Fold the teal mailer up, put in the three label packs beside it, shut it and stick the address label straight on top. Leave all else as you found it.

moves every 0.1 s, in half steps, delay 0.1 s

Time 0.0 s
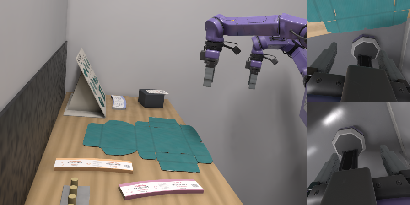C515 R631578678500600500522500598094e695526732 L560563584500600500522500597094e635503546

hold
R500494500 L500494500
R500482500e500482500 L500482500e500482500
R500462500e500464500 L500462500e500464500
R500444500e501446498 L500444500e500448500
R501436498e501440498 L501436498e502444501
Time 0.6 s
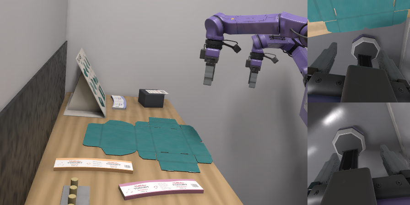C515 R631576678500600500522500598094e695523732 L560561584500600500522500597094e635501546

R501438498e501442498 L501438498e502444501
R500442500e500444500 L500442500e502444501
R500446500e500446500 L500444500e500444500
R500454500e499448502 L499452502e498446499
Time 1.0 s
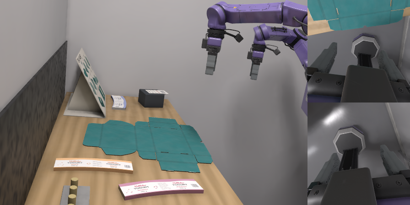C515 R631565678500600500522500598094e695514732 L561550584500600500522500597094e635492546

R500468500e497462503 L500468500e498458499
hold
hold
L500500500
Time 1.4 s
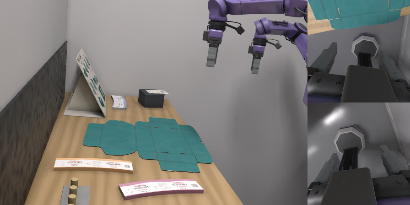C515 R631559678500600500522500598094e695507732 L560544584500600500522500598094e635484546

hold
hold
hold
B504500503
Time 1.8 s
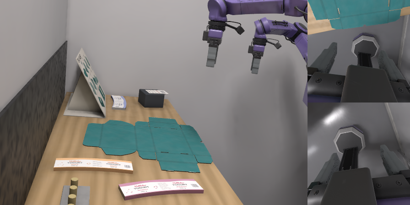C515 R631559678500600500522500598094e695507732 L560544584500600500522500597094e635484546

B513500509
B527500519
B539501528
R487504500 B550502536
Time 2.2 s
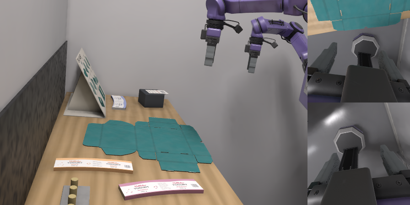C515 R623559677499600500519500598094e687507733 L556543581499600500519500598094e632484545

L490506496 B558502542
B565503544
B568503547
B569503548
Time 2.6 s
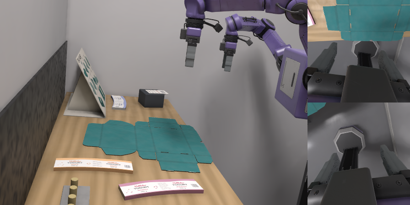C515 R590559670500600500507500600094e650507733 L535544566500600500507500600094e617484541

B567503546
B562503543
B555502538
B546502531
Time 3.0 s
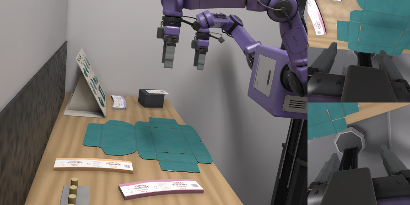C515 R555559658500600500494500600094e607507729 L514545548500600500494500600094e600484533

B535501524
L506496502 B522501516
L506496505 B510500506
hold
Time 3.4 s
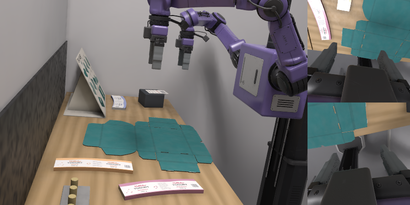C515 R539559650500600500488500599094e582507723 L505545538500600500488500599094e589484528

hold
hold
hold
hold
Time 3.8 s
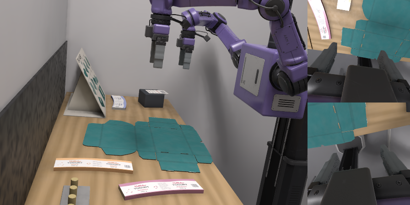C515 R541559651500600500488500599094e582507723 L507544539500600500488500599094e589484528

hold
R502500501
hold
hold
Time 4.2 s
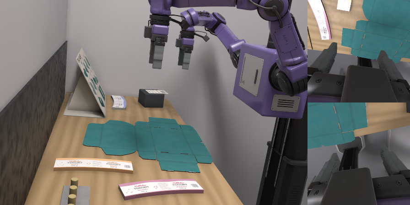C515 R541559651500600500488500599094e582507723 L506544539500600500488500599094e590484528

hold
hold
R473538495 L511548494
R447574488500502500460 L523596488500502500460
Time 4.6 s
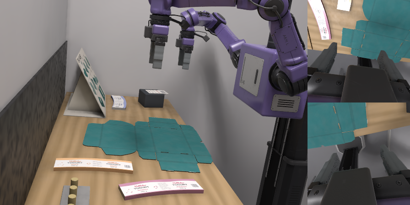C515 R540559650500600500488500599094e582507723 L506544539500600500488500599094e590484528

R424606484500502500460 L531638482500502500460
R414616481500502500460e429528465 L531650479500502500460
R411620481500502500460e426534463 L531654479500502500460
R412620482500502500467e426540460 L531652482500502500460
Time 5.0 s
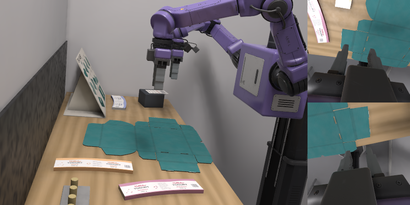C515 R529575648501600500489500599019e574509719 L511565536500600500489500599031e590485525

R414620484500502503500e430540455 L530652484500502500484
R415620485500502503500e433544452 L527652484
R418622485e435548449 L519654484500502500500
R421624484e438556449 L507654485
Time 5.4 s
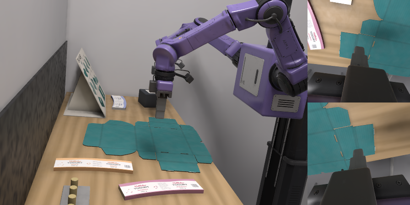C515 R515595645501600501490500599000e562515712 L516591533500600500490500599000e586489521

R425628486e441562446 L486652488
R434624488e448566450 L468640494
R454592492 L469598497
R476552498 L480552499
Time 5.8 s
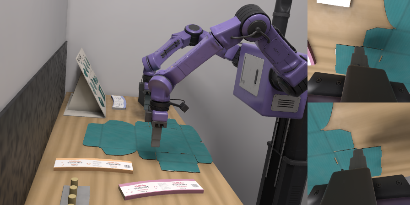C515 R503615643501600501490499600000e552525703 L514615531501600500490500600000e575501521

hold
L502500501
hold
hold
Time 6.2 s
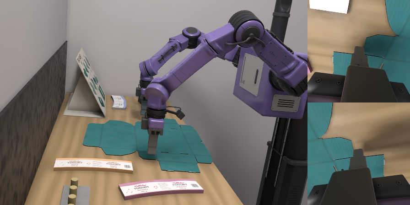C515 R501619643500600500490500600000e550528701 L512619531500600500490500600000e571506521

Le504508480
Le509522453
Le516536429
R501498498 Le520546419
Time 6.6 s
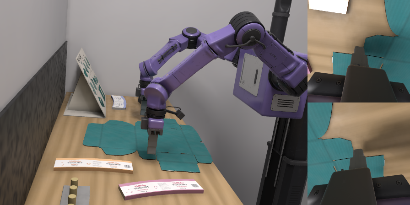C515 R501619643500600500490500600000e550528701 L512619531500600500490500600000e572507519

Le521558418
Le521566420
Le523574425
Le523578433
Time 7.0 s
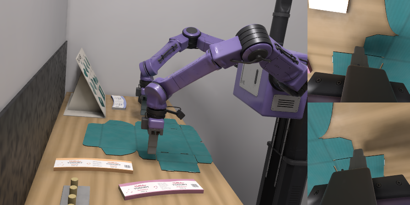C515 R501619643500600500490500600000e550528701 L512619531501600500490500600000e575515506

Le521584442
Le522584450
Le520586459
Le523586464
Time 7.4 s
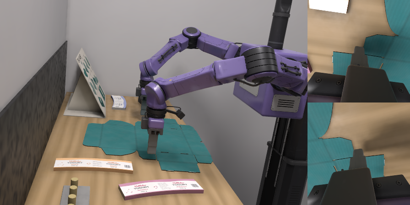C515 R501619643500600500490500600000e550528701 L512619531500600500490500600000e578528495

Le518586473
Re500500500 Le517576480
hold
hold
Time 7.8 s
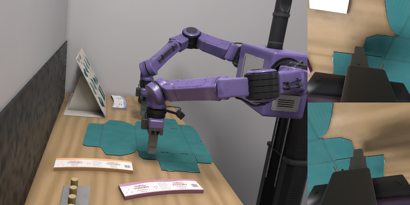C515 R501619643500600500490500600000e550528701 L512619531500600500490500600000e582542491

hold
hold
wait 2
Re502522513
Re503544521
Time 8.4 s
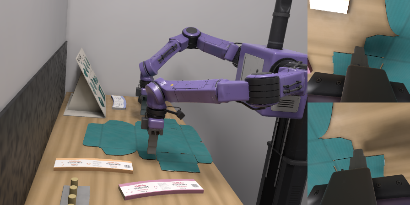C515 R501619643500600500490500600000e550528701 L512619531500600500490500600000e582545490

Re505564528
Re508564528
Re507568525
Re508566518 Le500494500
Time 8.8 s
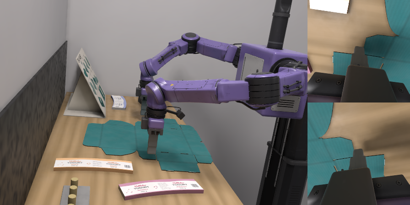C515 R501619643500600500490500599000e550536704 L512619531500600500490500600000e582545490

Re508556515 Le503506500
hold
hold
hold
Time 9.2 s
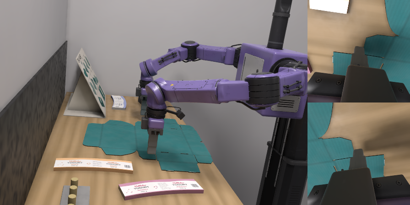C515 R501619643500600500490500600000e552546707 L512619531500600500490500600000e582545490

hold
R500526500 L498526499
R498550499 L497548500
R498560499e498528493 L497558500
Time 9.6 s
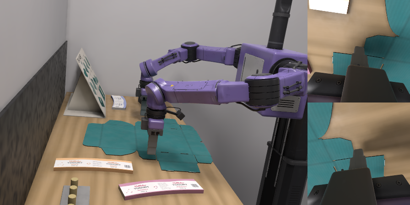C515 R501621643500600500490500600000e552546707 L512621531500600500490500600000e582546490

R498548499e498526493 L497548500
R500528500 L498530499
R500514500
hold
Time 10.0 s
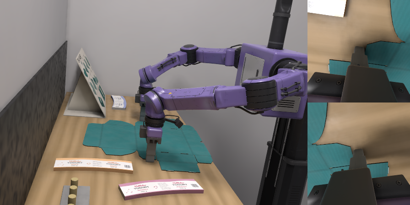C515 R501627643499600500490500600000e551550706 L511627531500600500490500600000e581548491

hold
R501508498 L500508503
R502504494500502500500 L500502506500502500500
R504502490 L499502510
R503502484 L500502516
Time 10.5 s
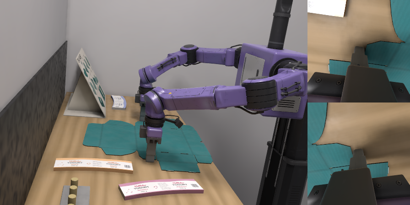C515 R501627643500600500491500600000e551550706 L511627531500600500491500600000e581548491

R503502484 L500502516
R502498489 L498498511
R501486490498500499500 L499486510
R500470487 L498470514
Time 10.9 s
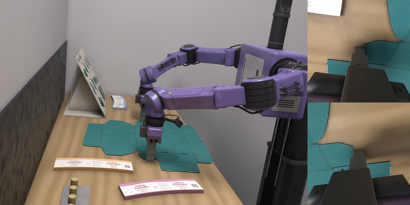C515 R501627641500600501491499600000e551549705 L511627532500600499491501600000e580548492

R503450479 L499450523
R504442474 L499442528e500484500
R504460490e502488504 L502460510e503492497
R501492514e511506518 L503492487
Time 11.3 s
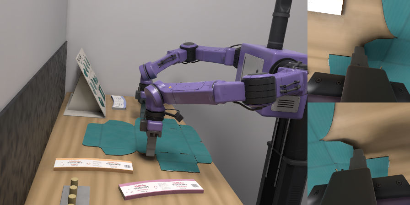C515 R501621640500600501491499600000e550546705 L511621534500600498491502600000e580545492

R499532526 L502534473
R498554524 L500552476
R500546513 L500548487
R500528506
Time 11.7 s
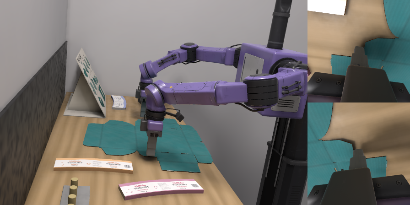C515 R501622642500600500491500600000e551548706 L511623532500600500491500600000e582547491

hold
hold
hold
R502504491 L502502510
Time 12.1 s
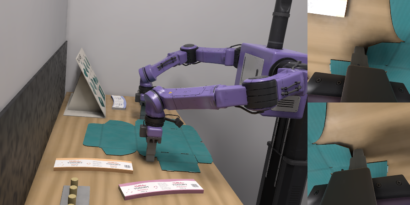C515 R501626643500600500491500600000e552549706 L511626531500600500491500600000e582548491

R502504483 L501504517503500500500
R503494479490500499500 L500492521510500501500
R501478480482500500500 L500478518520500501500
R501464480473500498500 L499464520527500502500
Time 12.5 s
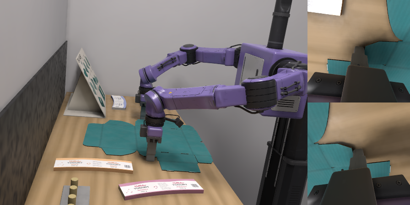C515 R501626641500600499491501600000e551549705 L512626533500600501491499600000e581548491

R502460476467500498500 L499460526531500503500e524504481
R505460470466500497500 L499462531534500503500
R504464464463500497500e517514523 L498466536536500504500
R505468457463500497500 L497470543537500503500
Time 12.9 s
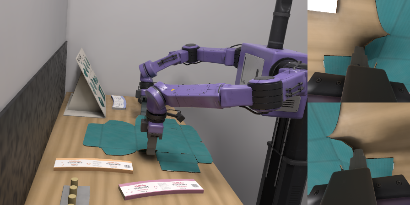C515 R502620638501599484491517598000e554549710 L511620535498599517491483598000e585548488

R505474451464500496500 L497474550536500502500
R504480443474500496500 L493478557526500501500
R505486433486500498500 L492484567
R507500424 L493500576e473508522
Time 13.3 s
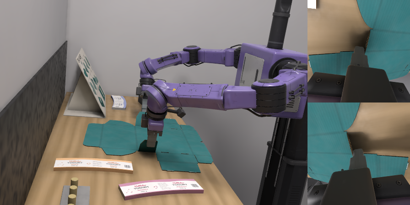C515 R502616631504594465491535593000e556551712 L511616543497594535491465593000e587549487

R506516423 L494516577
R506534431509500502500e467516443 L494534569492500501500
R506546441519500503500 L496548557480500499500
R504552459530500502500 L496554541470500498500
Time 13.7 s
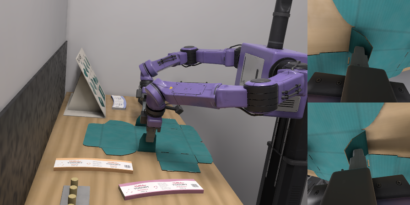C515 R503617619504593464491536593000e551552705 L510617555497593536491464593000e581550491

R502550473534500503500 L498552527466500497500
R502536486529500504500 L498536514473500498500
R501516496516500503500 L499516504
R500482506497500500500 L501480493502500501500e509500489
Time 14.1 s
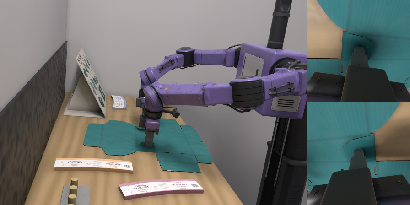C515 R504625613502598480491520598000e546552694 L509625560498598520491480598000e574549499

R499452520486500498500 L503452481514500502500
R495434546481500497500e529486570 L504434456519500503500
R495434570484500500500e538488581 L509436431517500502500
R505458595 L523458409
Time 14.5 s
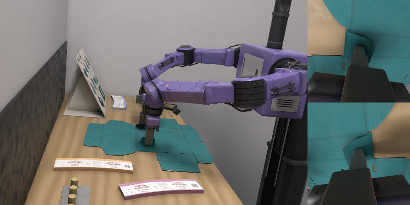C515 R503619616502597477491523597000e547550698 L509620558497597523491477597000e576548496

R518482605 L535482398503502500500
R546500600506500500500 L563500409494500498500
R576506584511500499500 L589506431487500497500e580492447
R601508564518500500500 L612506456481500497500e582490452
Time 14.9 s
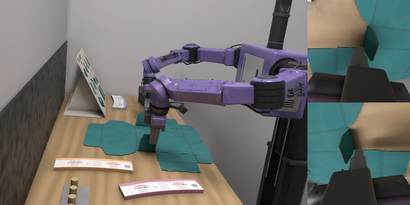C515 R506614632502596473491527596000e555548712 L514615543497596526491473596000e587546486

R614506548521500500500 L623504474479500497500e577496460
R620508538523500501500 L627506485479500497500
R623508532523500501500e538492536 L624508491479500497500
R623512529523500501500e533498529 L624512494477500496500
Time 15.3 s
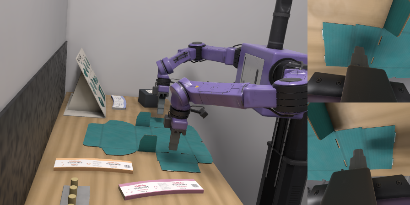C515 R523616641501599484491516598000e563546721 L533615537498599516491484598000e600545479

R622518527523500501500e526504519 L623518495477500496500
R611536525521500500500e516512512 L612536499481500497500
R595552519516500500500 L595552500486500498500
R562546511 L562546501
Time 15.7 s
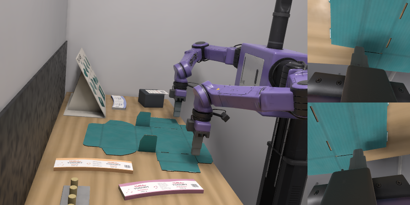C515 R542618646500600496491504600000e569546726 L553618536499600504490496599000e611545476

R530528505 L531528501
R509512502501500498500 L510510501
R502502501
hold
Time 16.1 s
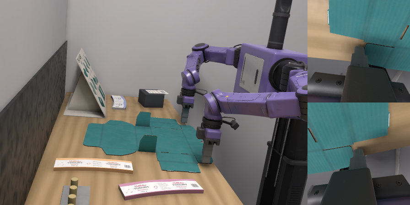C515 R550624647500600499491500600000e570548726 L560624536499600501491499600000e614547475

hold
R503510497 L500510503
R504520495 L500520506
R505520491 L501520511
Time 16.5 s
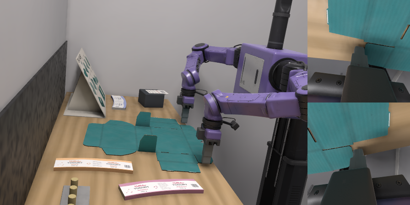C515 R550625647500600500491500600000e569548726 L561625536500600501491499600000e614547475

R503512487 L500512513
R502504489
R502498491 L499498507
R501486490 L499486510
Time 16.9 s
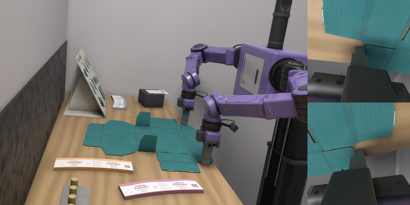C515 R551627646500600500491500600000e568549725 L561627537500600500490500600000e612547476

R502470486 L500468513
R503450479 L499450523
R504444474 L501444527
R504462493 L501464508503502500500
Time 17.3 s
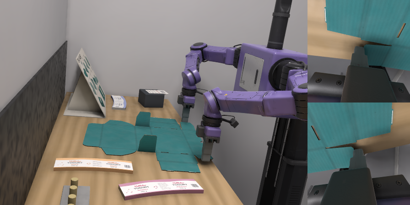C515 R551622645500600501491499600000e567547724 L561622538500600499490501600000e612546475

R500494516 L502494486
R498532527e530516523 L501532474
R498552524e522526517 L502552476
R500546513 L503546487
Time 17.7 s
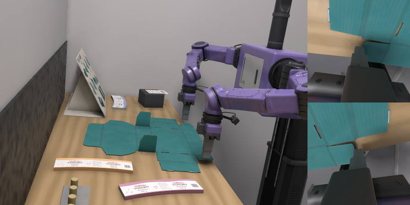C515 R551621647500600500491500600000e568546726 L561621537500600500491500600000e613545475

R499528504 L500528494
hold
L500502500
hold
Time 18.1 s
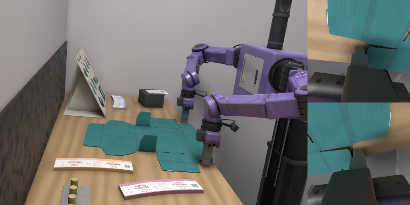C515 R550626648500600500491500600000e570549726 L561626536500600500491500600000e614547475

hold
hold
R500504497 L499504504
R501506493 L501506508
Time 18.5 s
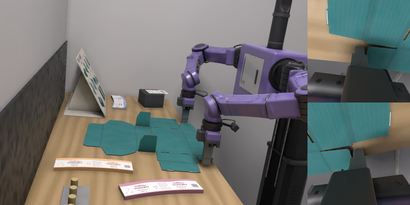C515 R550626648500600500491500600000e570549726 L561626536500600500491500600000e614547475

R502508486 L500508516
R502504483 L498504517
R502502486
R501498490 L498498509
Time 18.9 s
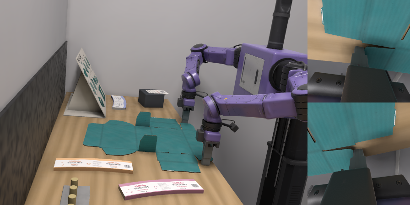C515 R551627646500600500491500600000e568549725 L561627538500600500491500600000e612547476

R501486490 L498486509
R500470487 L498470511
R501452480 L499452520
R503446479 L500446524
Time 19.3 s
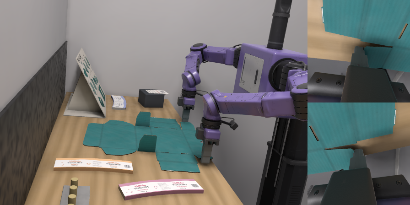C515 R551624645500600501491500600000e567548724 L560624538500600499491501600000e611546476

R500464497 L502464504
R497494521 L503494479
R495528533e532514525 L502528467
R499550526e519526514 L504550474e520518499
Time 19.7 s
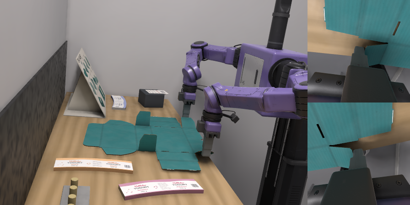C515 R551619645500600500491500600000e567545725 L560619538500600500491500600000e612545475

R501546514 L503546487
hold
R499510502
hold
